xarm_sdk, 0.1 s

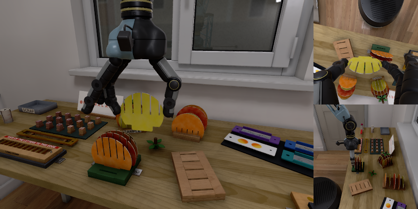R 453 -300 206, -1 -1 -100, 26 97 -1, 95, tips 0 -63 176, 30 111 168, 0 56 178, -30 110 167. Camera 87 -297 344, 93 -10 -34, -11 -99 0
arm.set_servo_cartesian([452.6, -299.6, 206.3, -179.5, -0.5, 164.8])
arm.set_gripper_position(532)
arm.move_thumb(0.0, -62.7, 175.8)
arm.move_index(30.3, 110.9, 167.9)
arm.move_middle(0.0, 55.9, 178.0)
arm.move_ring(-30.3, 110.3, 167.3)

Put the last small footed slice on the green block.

arm.set_servo_cartesian([464.1, -246.4, 196.2, -179.5, -0.5, 160.3])
arm.set_gripper_position(449)
arm.move_thumb(0.0, -59.7, 176.0)
arm.move_index(30.3, 110.6, 168.1)
arm.move_middle(0.0, 50.6, 178.0)
arm.move_ring(-30.3, 110.4, 167.3)
